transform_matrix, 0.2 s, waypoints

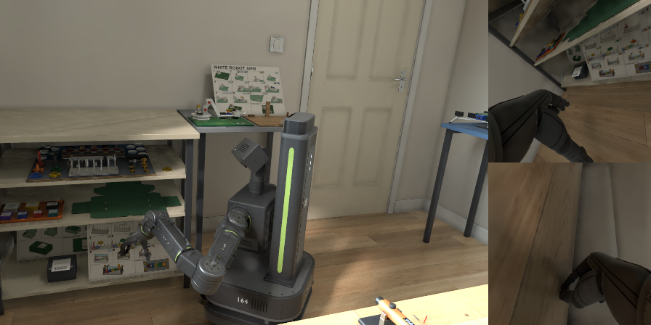R 311 -754 12, 0 -64 -77, 100 -3 2, 2, tips 12 29 105, 13 50 106, 5 37 56, -8 33 50, -18 33 45. L 379 401 396, 0 0 -100, -100 0 0, 81, tips 13 10 103, 18 -89 104, 3 -90 105, -11 -90 102, -24 -88 86. Base. Camera -449 1550 1205, 33 -90 -29, -93 -36 6
right matrix: 0.031 0.999 -0.005 0.311 0.769 -0.027 -0.638 -0.754 -0.638 0.016 -0.770 0.012; gripper: 0.002; thumb: 0.012 0.029 0.105; index: 0.013 0.050 0.106; middle: 0.005 0.037 0.056; ring: -0.008 0.033 0.050; little: -0.018 0.033 0.045
left matrix: -0.001 -1.000 -0.002 0.379 -1.000 0.001 -0.002 0.401 0.002 0.002 -1.000 0.396; gripper: 0.081; thumb: 0.013 0.010 0.103; index: 0.018 -0.089 0.104; middle: 0.003 -0.090 0.105; ring: -0.011 -0.090 0.102; little: -0.024 -0.088 0.086
base: 0.000 0.000 0.000

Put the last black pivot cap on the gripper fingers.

right matrix: 0.029 1.000 -0.006 0.311 0.762 -0.026 -0.647 -0.754 -0.646 0.014 -0.763 0.011; gripper: 0.000; thumb: 0.013 0.037 0.102; index: 0.015 0.038 0.103; middle: 0.005 0.037 0.054; ring: -0.008 0.034 0.050
left matrix: -0.002 -1.000 0.000 0.380 -1.000 0.002 -0.001 0.401 0.001 0.000 -1.000 0.396
